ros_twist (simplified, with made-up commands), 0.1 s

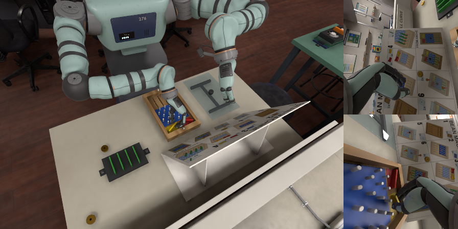R 532 44 33, 26 -32 -91, 81 59 2, 14, tips 12 27 105, 18 52 105, 3 53 105. L 601 196 224, 22 41 -88, -88 48 0, 14, tips 12 -26 105, 18 -52 105, 4 -52 105. Base. Camera 868 -126 653, -51 23 -83, 35 93 4

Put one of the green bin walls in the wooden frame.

right_twist: {linear: {x: 0.000, y: -0.004, z: 0.087}, angular: {x: 0.00, y: 0.01, z: 0.04}}
right_gripper: {position: 0.014}
right_thumb: {thumb_x: 0.000, thumb_y: 0.000, thumb_z: 0.000}
right_index: {index_x: 0.000, index_y: 0.000, index_z: 0.000}
right_middle: {middle_x: 0.000, middle_y: -0.013, middle_z: 0.000}
left_twist: {linear: {x: 0.000, y: 0.000, z: 0.000}, angular: {x: 0.00, y: 0.00, z: 0.00}}
left_gripper: {position: 0.013}
left_thumb: {thumb_x: 0.000, thumb_y: 0.000, thumb_z: 0.000}
left_index: {index_x: 0.000, index_y: 0.000, index_z: 0.000}
left_middle: {middle_x: 0.000, middle_y: 0.000, middle_z: 0.000}
cmd_vel: {linear: {x: 0.000, y: 0.000}, angular: {z: 0.00}}
